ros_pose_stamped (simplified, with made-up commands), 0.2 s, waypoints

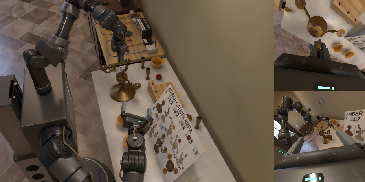R 426 -106 336, 25 97 -7, 87 -26 -42, 110. L 434 296 292, 2 0 -100, 35 -94 0, 14. Base. Camera 251 -832 1215, 16 67 -72, 97 -24 -1
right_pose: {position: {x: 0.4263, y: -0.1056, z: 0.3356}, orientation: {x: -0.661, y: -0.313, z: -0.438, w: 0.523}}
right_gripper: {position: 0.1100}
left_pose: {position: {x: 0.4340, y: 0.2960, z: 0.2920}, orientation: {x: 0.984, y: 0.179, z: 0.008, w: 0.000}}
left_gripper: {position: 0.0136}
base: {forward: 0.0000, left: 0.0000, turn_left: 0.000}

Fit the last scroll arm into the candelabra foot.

left_pose: {position: {x: 0.4159, y: 0.3106, z: 0.2896}, orientation: {x: 0.999, y: 0.054, z: 0.004, w: 0.000}}
left_gripper: {position: 0.0000}
base: {forward: -0.0002, left: 0.0000, turn_left: 0.000}
